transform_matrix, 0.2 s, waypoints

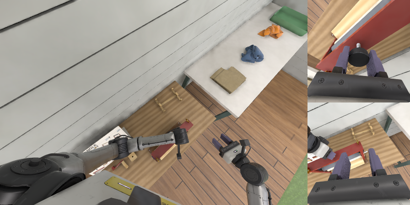R 358 -293 491, 60 61 -52, 71 -70 0, 44. L 299 -96 332, -1 0 -100, -18 98 1, 41. Base. Camera 213 19 1102, 34 13 -93, 35 -94 0
right matrix: 0.370 0.712 0.597 0.358 0.372 -0.703 0.606 -0.293 0.851 -0.002 -0.525 0.491; gripper: 0.044
left matrix: -0.984 -0.178 -0.010 0.299 -0.179 0.984 0.004 -0.096 0.009 0.006 -1.000 0.332; gripper: 0.041
base: 0.000 0.000 0.000

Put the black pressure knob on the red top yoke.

right matrix: 0.370 0.712 0.597 0.358 0.372 -0.703 0.606 -0.293 0.851 -0.002 -0.525 0.492
left matrix: -0.980 0.198 -0.014 0.298 0.198 0.980 0.001 -0.096 0.014 -0.002 -1.000 0.331; gripper: 0.031
